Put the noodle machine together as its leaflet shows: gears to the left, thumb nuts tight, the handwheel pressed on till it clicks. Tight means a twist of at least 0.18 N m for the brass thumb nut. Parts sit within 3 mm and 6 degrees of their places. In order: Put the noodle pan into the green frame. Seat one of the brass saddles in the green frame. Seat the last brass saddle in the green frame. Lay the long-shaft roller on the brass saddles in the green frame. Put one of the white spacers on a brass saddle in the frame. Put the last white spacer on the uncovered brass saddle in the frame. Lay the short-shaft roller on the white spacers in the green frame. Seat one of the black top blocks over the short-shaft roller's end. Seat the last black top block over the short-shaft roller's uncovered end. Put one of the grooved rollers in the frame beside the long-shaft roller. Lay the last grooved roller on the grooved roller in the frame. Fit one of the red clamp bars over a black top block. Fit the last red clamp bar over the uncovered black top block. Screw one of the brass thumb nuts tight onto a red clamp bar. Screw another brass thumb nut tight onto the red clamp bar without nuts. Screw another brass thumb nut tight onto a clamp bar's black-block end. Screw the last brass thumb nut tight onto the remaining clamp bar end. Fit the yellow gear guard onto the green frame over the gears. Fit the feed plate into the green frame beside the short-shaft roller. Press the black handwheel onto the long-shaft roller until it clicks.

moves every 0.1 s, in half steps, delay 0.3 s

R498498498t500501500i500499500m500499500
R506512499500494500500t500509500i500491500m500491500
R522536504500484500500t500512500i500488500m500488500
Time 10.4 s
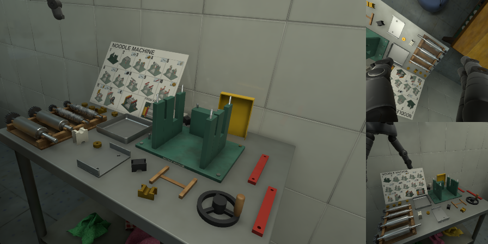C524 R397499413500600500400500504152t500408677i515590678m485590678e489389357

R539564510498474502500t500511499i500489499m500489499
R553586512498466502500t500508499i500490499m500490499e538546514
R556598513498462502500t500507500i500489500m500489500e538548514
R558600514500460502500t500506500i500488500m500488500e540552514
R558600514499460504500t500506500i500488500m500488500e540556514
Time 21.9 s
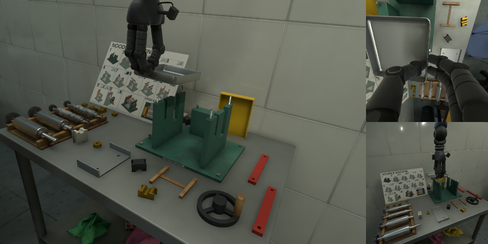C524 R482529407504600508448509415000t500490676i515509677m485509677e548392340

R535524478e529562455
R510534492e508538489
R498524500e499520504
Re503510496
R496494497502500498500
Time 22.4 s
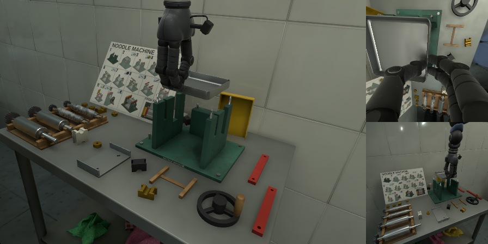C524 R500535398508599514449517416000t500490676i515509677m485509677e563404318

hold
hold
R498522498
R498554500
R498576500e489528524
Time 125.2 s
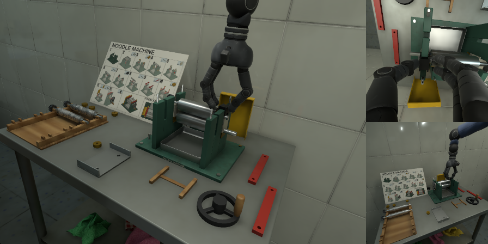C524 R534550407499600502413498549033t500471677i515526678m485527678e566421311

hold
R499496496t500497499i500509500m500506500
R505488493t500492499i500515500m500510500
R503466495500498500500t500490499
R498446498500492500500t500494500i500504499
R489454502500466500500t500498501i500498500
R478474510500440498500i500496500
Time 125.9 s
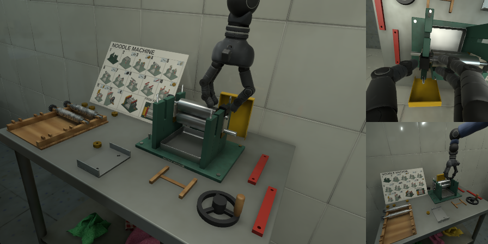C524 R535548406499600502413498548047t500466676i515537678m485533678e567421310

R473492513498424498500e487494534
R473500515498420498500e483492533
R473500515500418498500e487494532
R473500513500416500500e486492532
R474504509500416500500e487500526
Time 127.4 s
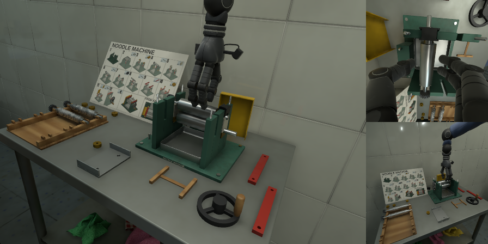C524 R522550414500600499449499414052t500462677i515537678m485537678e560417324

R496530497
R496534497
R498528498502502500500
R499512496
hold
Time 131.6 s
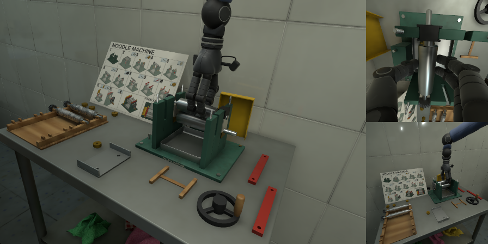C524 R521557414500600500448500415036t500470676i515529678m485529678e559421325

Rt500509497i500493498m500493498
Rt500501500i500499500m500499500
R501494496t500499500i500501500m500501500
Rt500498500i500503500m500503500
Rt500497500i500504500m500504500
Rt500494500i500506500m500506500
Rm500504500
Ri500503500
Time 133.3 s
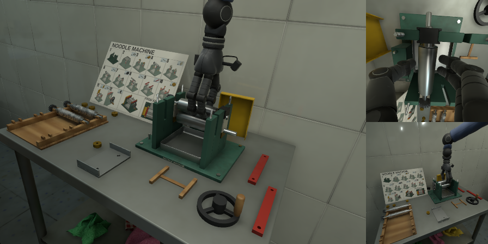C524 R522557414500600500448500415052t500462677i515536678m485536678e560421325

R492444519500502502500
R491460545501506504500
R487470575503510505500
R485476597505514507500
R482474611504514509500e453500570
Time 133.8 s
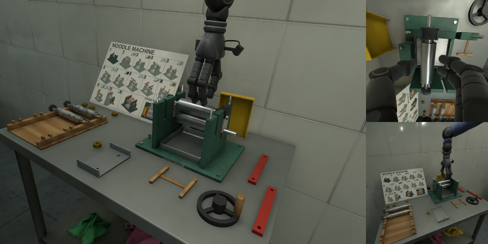C524 R522546416499600501447500415052t500462677i515536678m485536678e560416324

R482474613504514509500
R482480613507516507500
R484514601507516507500
R485552587505512507500
R491588555503508505500
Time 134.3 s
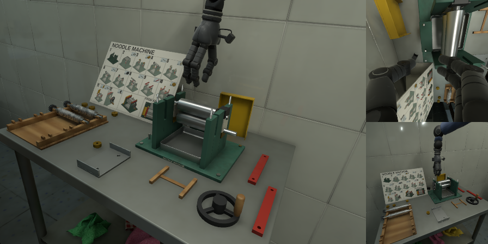C524 R518539443491600504438498422052t500462677i515536678m485536678e550415340

R495608524e458566537
R500614502e467566524
R499602496e470566517
R501578494e473554515
R499554494
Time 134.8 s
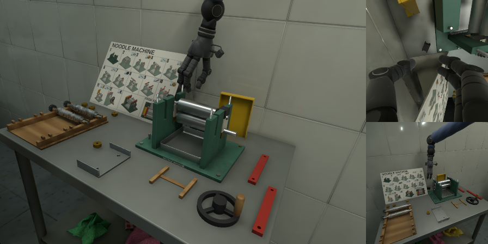C524 R515556463486599506431495428052t500462677i515536678m485536678e536427356

R499526496
hold
hold
hold
R495522497t500505500i500496500m500496500
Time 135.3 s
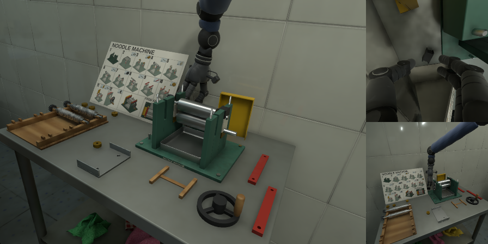C524 R515575463486599507431496428052t500462677i515536678m485536678e530437358

R491548496i500495500m500495500
R488554498t500505500i500495500m500495500
R492540500502500498500t500505500i500495500m500495500
R496520499t500504500i500495500m500495500
Rt500504499i500497499m500497499
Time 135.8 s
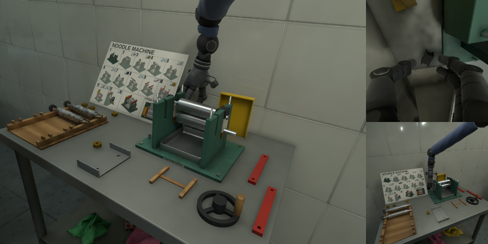C524 R514581463487599508431496428046t500466677i515534678m485534678e529441359

Rt500502500i500498500m500498500
Rt500505498i500496499m500497499
Rt500503500i500497500m500497500
Rt500504500i500496500m500496500
Ri500496501m500497501
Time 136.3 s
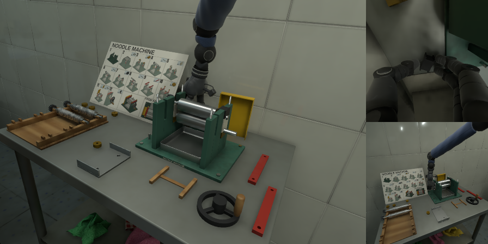C524 R514587463487599508431497428034t500471676i515528678m485528677e527445360

Rt500504501m500497501
Rt500504500i500495500m500496500
Rt500499500i500494500m500495500
Ri500499500m500495500
Rm500495500
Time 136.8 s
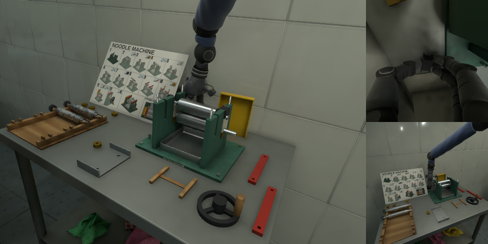C524 R513587463487599508431497428025t500476676i515523678m485523678e527445360

Rm500495500
Rt500506498i500494498m500497498
Rt500513496i500489497m500493497
Rt500518493i500485495m500489495
Rt500517493m500488495
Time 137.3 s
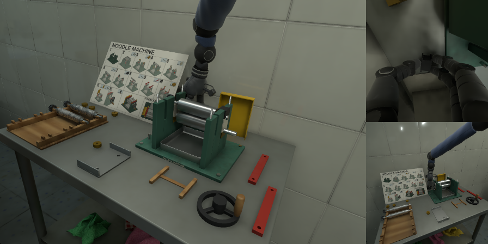C524 R513587463487599508431497428023t500475677i515521679m485518679e527445360

Rt500517494m500487495
hold
hold
R499466496
R501432494
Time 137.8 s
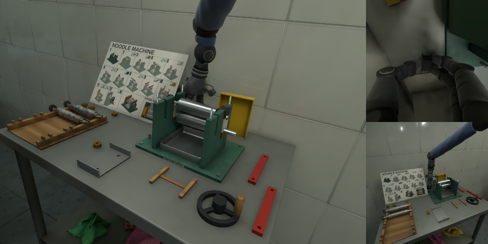C524 R513587463487599508431497428019t500477676i515519678m485517678e527445360

R503400495
R499384496
R496374489498508500500e527436487
R490376480496518499500e529436479
R482386458496540499500
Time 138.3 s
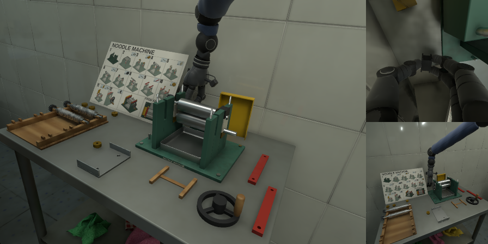C524 R514575462487599509431498428019t500477676i515519678m485517678e532437357

R472404437494562499500
R467424428496570499500
R465440428496572499500
R466448426498574500500
R463448427500574500500
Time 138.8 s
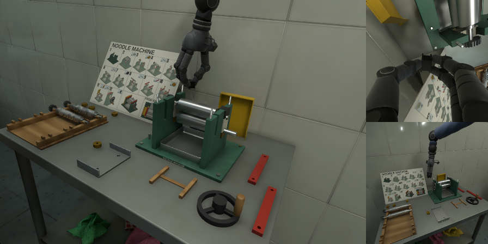C524 R511544454491599511413498451018t500477676i515519678m485517678e546422345

R463456427500572502500
R467470432502568502500
R474500446502554500500
R485544471500530500500
R494570491
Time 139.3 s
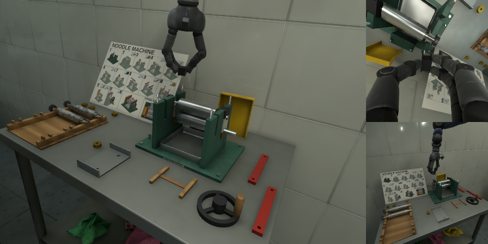C524 R502530435500599515402498517018t500477676i515519678m485517678e555420332

R496568497
R496542497e498516502
R497516495502500500500e500506498
Re500504498
hold
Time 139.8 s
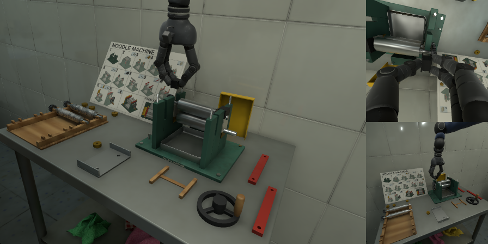C524 R499541428504599515409497542018t500477676i515519678m485517678e556427331

R496496497
R496498497500502502500
R495500495499508504500
R495504493500510502500
R497504493
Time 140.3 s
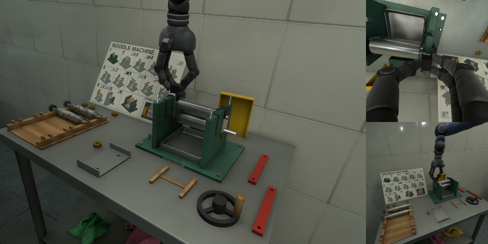C524 R499544428504599516409497542018t500477676i515519678m485517678e556427330

R497504495500502500500
R496506497
R498506500
R498508498
R496512497
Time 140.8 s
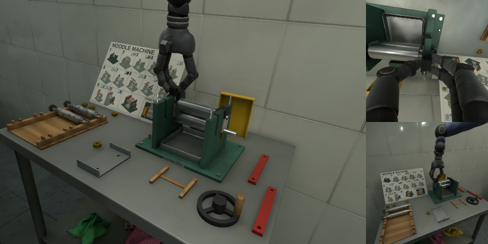C524 R498545427503599515412496547018t500477676i515519678m485517678e556428330

R496514497
R498496498
R497494495
hold
hold
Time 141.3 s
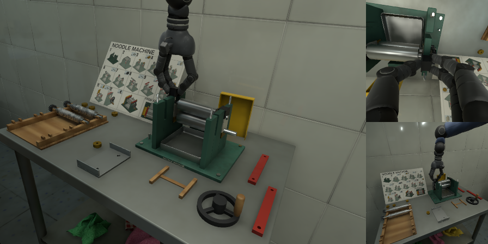C524 R499547427503599515412496547018t500477676i515518677m485518678e555429331

hold
hold
hold
R497498495
hold
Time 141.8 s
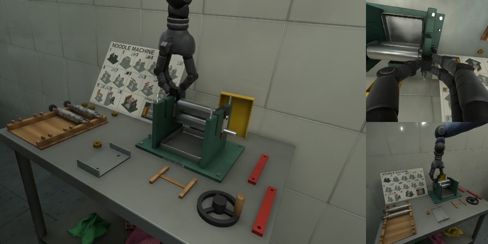C524 R498546427503599515412496547018t500477676i515519678m485518678e556429330

R497502495
R497508495
R495510495
R498496498500500500500
R497494495
hold
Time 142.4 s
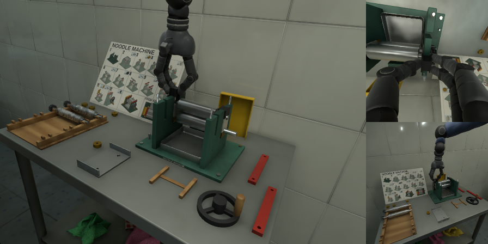C524 R499547427503599516412495547018t500477676i515519678m485518678e556429330

hold
hold
hold
R495494495
R495490495
R497486495
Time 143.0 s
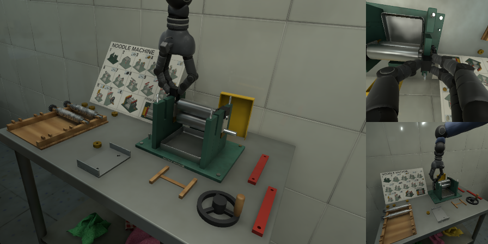C524 R499546427503599516412495547018t500477676i515519678m485518678e556429330

R498484498
R498488500498500500500
R498494500
R498496500500500500500
hold
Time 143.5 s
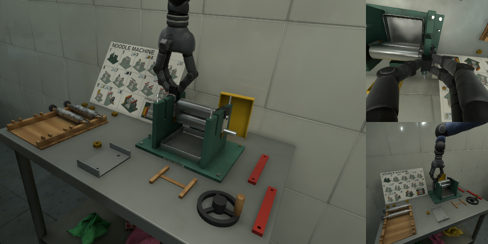C524 R498544427503599515412496547018t500477676i515519678m485518678e556428329

hold
R498500500502500498500
R498504500505502497500
R498506500505502497500
R498506498
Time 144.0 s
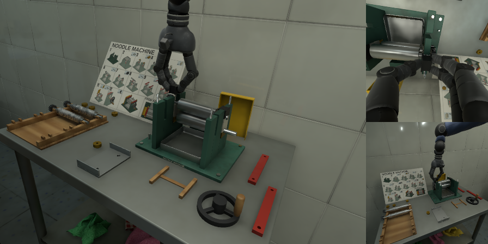C524 R498544427503599515412496547018t500477676i515519678m485518678e556428330

R498506498
R498506498
R496508497
R496510497
R496506497
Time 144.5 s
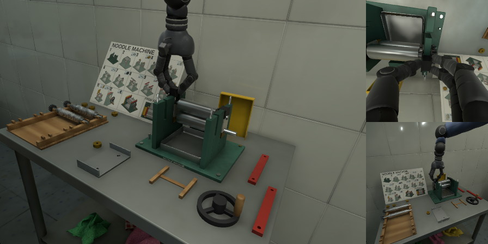C524 R499546427505598518412496548018t500477676i515519678m485518678e556429330

R496504497
R496502497
hold
hold
R498496498t500516494i500486494
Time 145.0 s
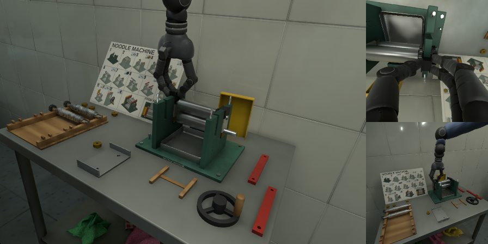C524 R499549427505598517412496548018t500477676i515519678m485518678e556430330

hold
hold
hold
Rt500514495i500487496m500489496
R496500497t500507498i500494498m500495498
R496502497t500499500i500501500m500501500
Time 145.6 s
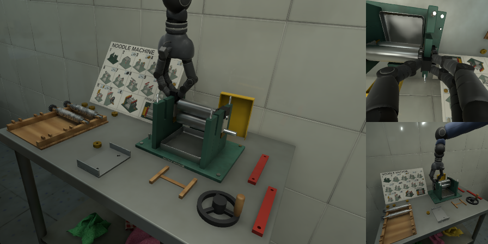C524 R499549427505598517412496548018t500477676i515519678m485518678e556430330

Rt500498500i500502500m500502500
Rt500497500i500502500m500502500
Rt500495500i500503499m500503499
Rm500503500
Rt500494501
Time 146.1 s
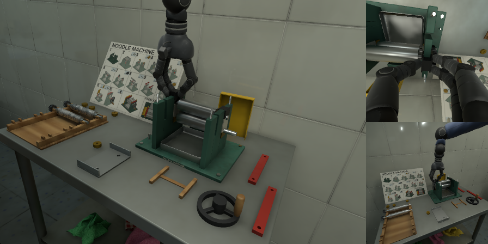C524 R499549427505598517412496548022t500477676i515522678m485520678e556430330

hold
Rt500494502
R498500498t500494502
Rt500494502
Rt500494502
Rt500494502
hold
Rt500494502
hold
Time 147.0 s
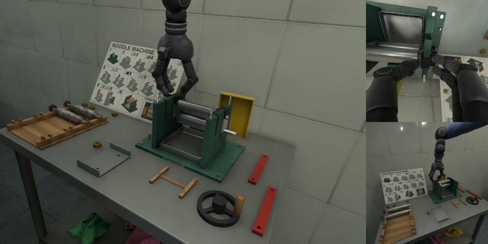C524 R498549427505598517412496548029t500472676i515524677m485523678e555431330

hold
R497474493t500493502i500503501m500503500
R496450489500498500500t500492502i500504501m500505500
R487446491500494500500t500500499
R474464499498490500500t500504499i500502500
R453492513495478497500t500505499
R429518529493466496500e454510566
R407534539491456496500e439514584
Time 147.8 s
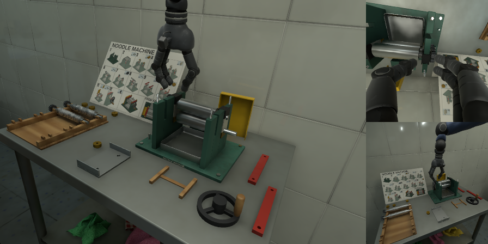C524 R497541426505598518411496546039t500465678i515527678m485527678e557428329

R392540542491448496500e424518593
R386542542491444496500
R388540539490446498500
R390540539492446500500
R390540541492444500500e400520582
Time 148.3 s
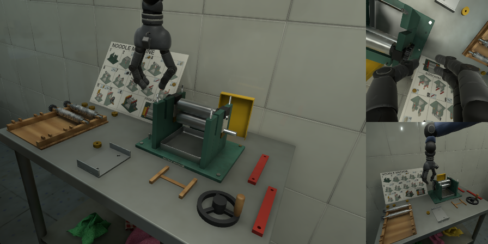C524 R477547434503599512401501513036t500470677i515528678m485528678e543430347

R387542543494444501500e395518579
R385540544493446503500
R387542543493446503500
R387540543493444503500
R395540538495448505500
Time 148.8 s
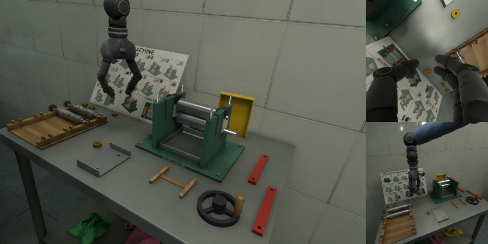C524 R447559446499600503408500461036t500470677i515528678m485528678e517435370

R403536536497452505500
R423528528497462505500e402514531
R447516518499474504500
R474506509502486502500
hold
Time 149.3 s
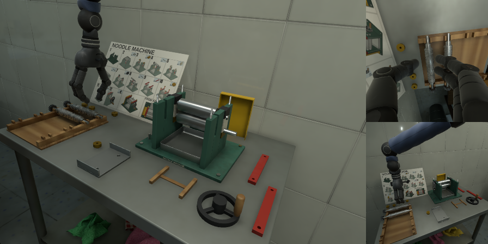C524 R420570456496600494434493425036t500470677i515528678m485528678e484441385

hold
hold
R495522497
R493546495
R493550493
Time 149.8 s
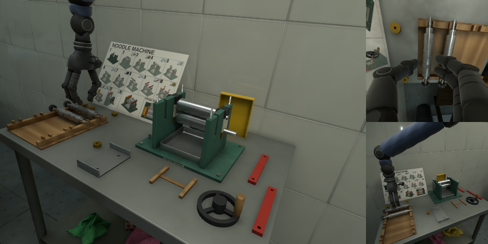C524 R411574460495600493449491415036t500470677i515528678m485528678e476442388

R497538495
R499522496
hold
hold
hold
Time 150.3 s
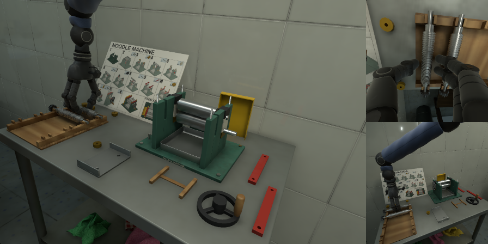C524 R410584459495600492449491415036t500470677i515528678m485528678e472448388

Rt500504500i500496500m500496500
Rt500505500i500495500m500495500
Rt500505500i500495500m500495500
Rt500505500i500495500m500495500
Rt500505500i500495500m500495500
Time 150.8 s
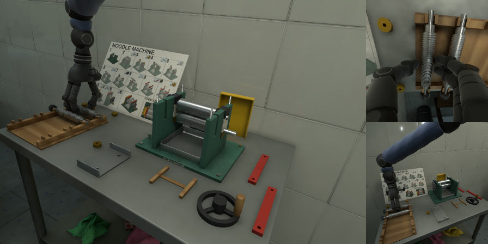C524 R410585459495600493449491415035t500470677i515528678m485528678e472449388

Rt500502500i500500499m500499500
Rt500511496i500491497m500492497
Rt500522490i500482493m500483493
Rt500530485i500475490m500475490
Rm500476490
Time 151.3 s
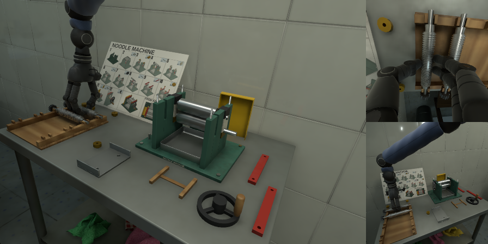C524 R410585459495600493449491415024t500476677i515523678m485523679e472449388

Rt500529486i500475490m500475490
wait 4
R498494498
hold
hold
R500466500
R504440499500500498500
R523432488503500496500
R543440470507500495500
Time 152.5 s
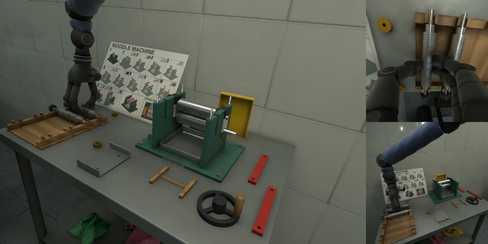C524 R410585459495600493449491415020t500479676i515521678m485521678e472449388

R570440457511500494500e595458476
R586440448514500493500e604452468
R596440439514500491500
R592440439514500491500
R593438441515500489500
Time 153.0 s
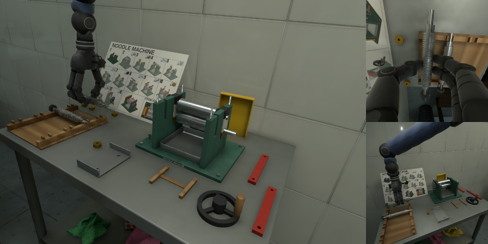C524 R419570455499600499448498414020t500479676i515521678m485521678e489439384

R594440439513500488500
R591440441512500490500e590460438
R594440439514500491500e587464432
R593438441515500489500e586464427
R594440439515502489500e583468423
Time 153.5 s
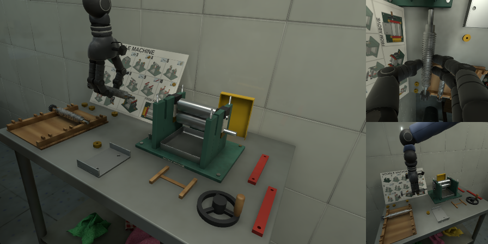C524 R446555439508599514449516415020t500479676i515521678m485521678e519426370

R594440439514502491500e582468414
R594442439515500489500e579474410
R591440441515500489500e574476405
R591440441515500489500
R591444443515500489500
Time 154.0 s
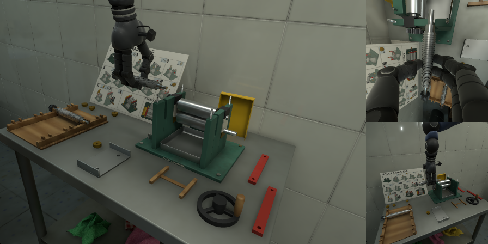C524 R473540423517595528451533419020t500479676i515521678m485521678e543416348

R589448444514500491500
R577486450512500492500
R559530461510502492500
R533568478
R507586493502500498500e504532493
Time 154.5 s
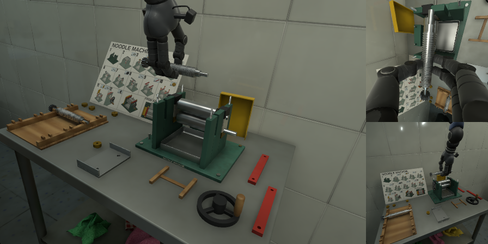C524 R499525408525588541455548425020t500479676i515521678m485521678e563412318

R498578498e495524503
R496552497
R495522495
hold
hold
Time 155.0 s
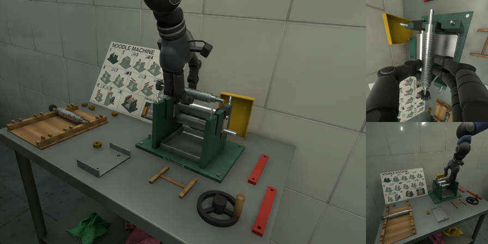C524 R508543403529585545456553428020t500479676i515522678m485521678e566419311

hold
hold
hold
R496496499
R494496501
